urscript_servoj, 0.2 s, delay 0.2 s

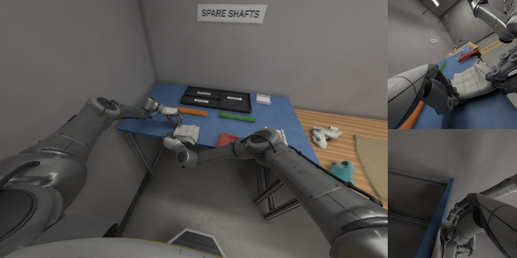R joints 71 5 -113 72 -36 -49 66, 616 253 27, 92 13 -38, -7 98 16, 17, tips 16 34 134, 25 68 135, 6 67 135, -11 68 132. L joints 68 44 -116 43 15 62 62, 726 246 26, 0 -36 -93, -23 91 -35, 0, tips 16 -37 133, 25 -50 134, 6 -50 135, -11 -51 131. Torso joints 834. Base. Head 12 46. Camera 136 19 634, 68 14 -72, 21 -98 0
servoj([1.2377, 0.0860, -1.9765, 1.2487, -0.6277, -0.8581, 1.1447]) # right
rq_move(212) # right
set_thumb([0.016, 0.034, 0.134]) # right
set_index([0.025, 0.068, 0.135]) # right
set_middle([0.006, 0.067, 0.135]) # right
set_ring([-0.011, 0.068, 0.132]) # right
servoj([1.1829, 0.7753, -2.0195, 0.7472, 0.2698, 1.0808, 1.0839]) # left
rq_move(255) # left
set_thumb([0.016, -0.037, 0.133]) # left
set_index([0.025, -0.050, 0.134]) # left
set_middle([0.006, -0.050, 0.135]) # left
set_ring([-0.011, -0.051, 0.131]) # left
set_torso([0.834])
set_base([0.000, 0.000, 0.0000])
set_head([0.2094, 0.8018])

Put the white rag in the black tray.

servoj([1.2337, 0.0800, -1.9780, 1.2627, -0.6187, -0.8759, 1.1293]) # right
rq_move(213) # right
servoj([1.1823, 0.7746, -2.0195, 0.7459, 0.2702, 1.0812, 1.0835]) # left
rq_move(254) # left
set_thumb([0.020, -0.073, 0.116]) # left
set_index([0.018, -0.030, 0.123]) # left
set_middle([0.006, -0.040, 0.128]) # left
set_ring([-0.011, -0.052, 0.131]) # left
set_base([0.000, 0.000, 0.0001])
